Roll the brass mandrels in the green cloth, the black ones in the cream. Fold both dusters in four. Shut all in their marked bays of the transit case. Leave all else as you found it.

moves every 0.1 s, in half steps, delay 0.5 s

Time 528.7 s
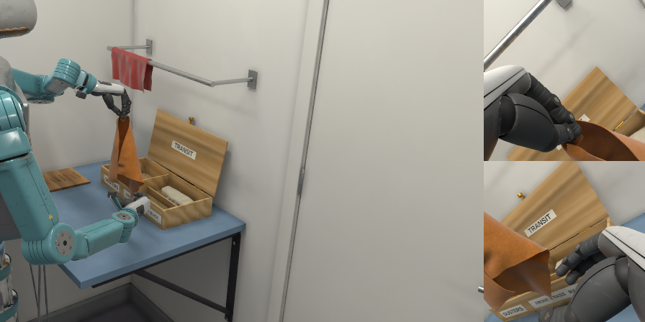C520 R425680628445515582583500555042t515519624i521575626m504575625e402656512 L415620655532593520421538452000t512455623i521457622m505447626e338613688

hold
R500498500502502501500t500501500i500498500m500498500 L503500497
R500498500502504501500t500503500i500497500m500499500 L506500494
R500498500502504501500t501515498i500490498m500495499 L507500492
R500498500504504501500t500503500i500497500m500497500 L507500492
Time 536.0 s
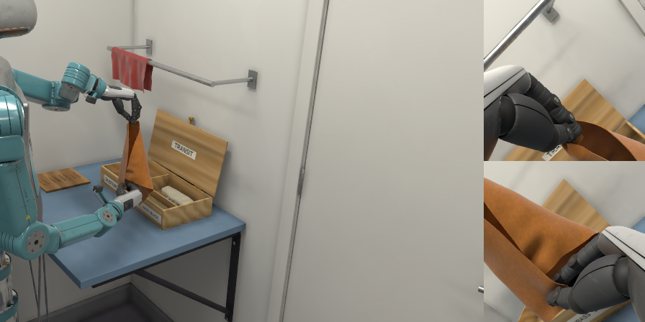C520 R421674638464497593593500536000t515539625i522549625m504547626e383660524 L425620644532593520421538452000t512455623i521457622m505447626e355616679

R512498485502494488500 L496506501
R515498482503492484500 L493508502497498501500
R515498482504490482500 L493508502
R516496480504490482500 L493508502
R516496478504490482500 L493508502
R519496477503488480500t502519493 L493508502499498502500e494496506
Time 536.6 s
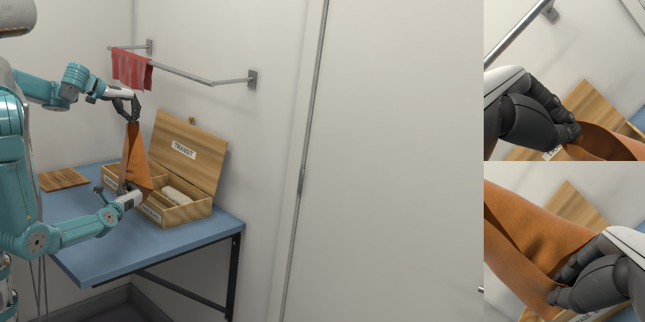C520 R422674637462497592592497538000t515539625i522549625m504547626e383660523 L425620644532592520421538452000t512455623i521457622m505447626e355616680

R519494477504488478500 L491510501
R519492477505488479500 L491510501
R519492477504488478500 L491512501499500502500
R521490476502488477500 L491510501499498502500
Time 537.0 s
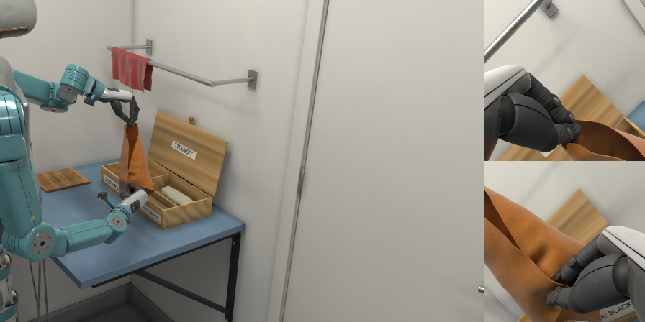C520 R425673632455500589588484544000t515539625i522549625m504547626e387659521 L423622645532593519421537451000t512455623i521457622m505447626e353617680

R520492473500486475500 L491512501499498502500
R520490473497488473500 L492512499
R520486473495488473500 L492512499499498502500
R518484472495488473500 L492512499
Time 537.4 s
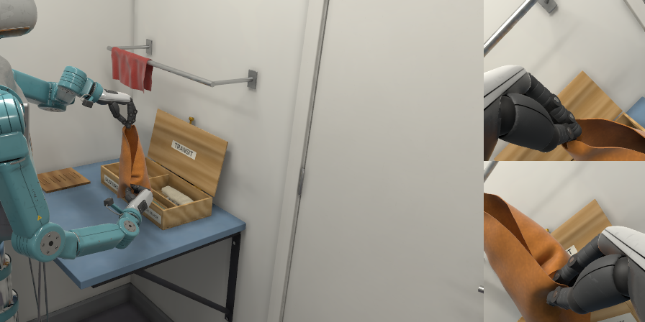C520 R428672627448505585580469551000t515539625i522549625m504547626e393658520 L422624645531593519421536450000t512455623i521457622m505447626e352617681

R520482473493488472500e543484468 L492512497499500502500
R517482474493488472500e543482468 L493512495499500502500
R517482474493490472500 L493512495499498502500
R516482474488494473500 L494512494
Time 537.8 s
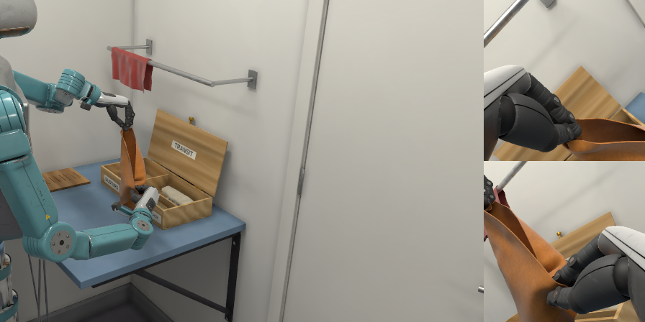C520 R433670621443517580568455558000t515539625i522549625m504547626e401657517 L420627645529594519421535449000t512455623i521457622m505447626e350618681

R516480474484496473500 L494514494499498502500
R514478473482498473500 L494514494
R513478475482500473500 L495512496500498500500
R511480476482502473500 L495512496500496500500
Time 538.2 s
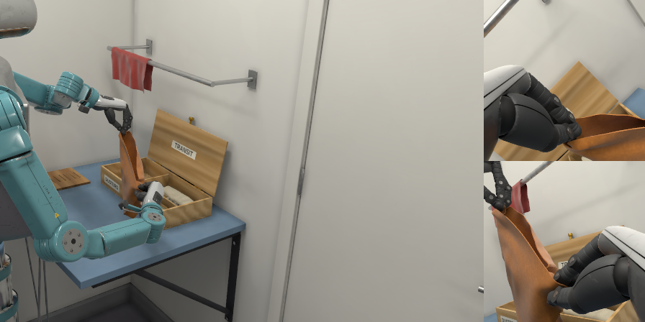C520 R436667615441533574552446566000t515540625i522549625m504547626e410653510 L418629644528594518421533449000t512455623i521457622m505447626e349620681

R511480476481504474500 L494512494
R510480478481504476500 L494512494500498500500
R507480481481508476500 L494512494500498500500
R504482482479512480500 L493514495
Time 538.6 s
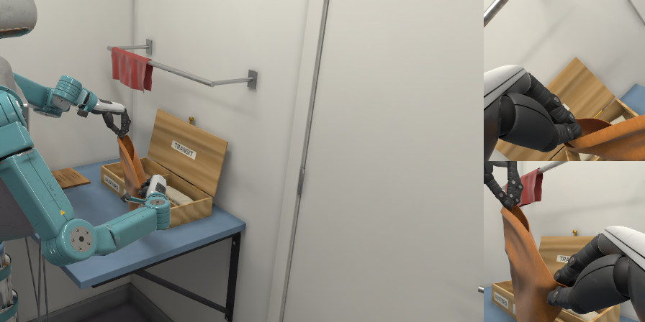C520 R440663609449553567539445574000t515540625i522549625m504547626e417648502 L417632643527595518421533447000t512455623i521457622m505447626e349621680

R504482482479516482500 L493512495499498502500
R503480484481518483500 L493512495
R503482486481516483500e506486489 L494512494500498500500
R502484488481516483500e500498500 L492512493500498500500
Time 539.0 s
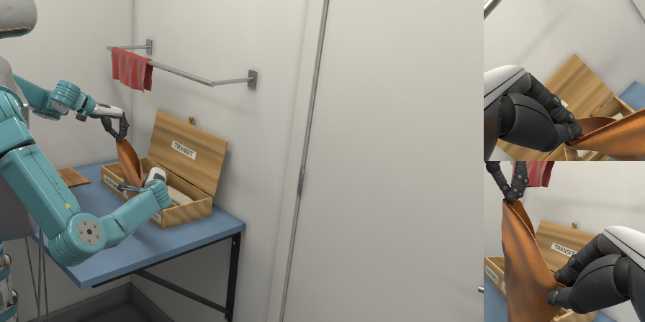C520 R442660604463571560531449580000t515540625i522549625m504547626e424641493 L416635641527595518423533446000t512455623i521457622m505447626e349623679

R503484491481518483500 L493512495
R501486492484522486500 L493512495502498501500
R503486492485524488500 L493512495
R503488492486524491500 L494510494499498502500e504498499
